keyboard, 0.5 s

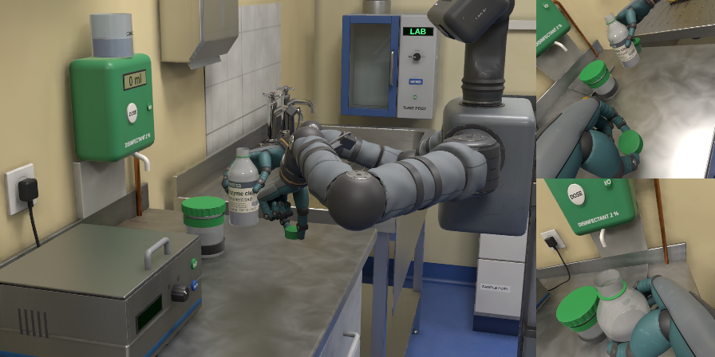R -62 447 1622, -33 59 -73, -91 -1 41, 57, tips 15 12 124, 21 83 125, 4 85 125, -12 85 122, -28 81 110. L 46 449 1320, 14 99 10, 57 0 -82, 16, tips 15 -25 124, 17 -69 125, 6 -44 64, -10 -41 57, -21 -41 52. Camera 568, 0 26 97, 100 1 0

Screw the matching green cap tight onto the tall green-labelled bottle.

R> d84 f1 s69 i1 q12 x15 L> d5 r110 w21 q15 x15 thumb 1 -1 -1 middle 0 -1 -1 ring 0 -1 -1 little 0 -1 -1
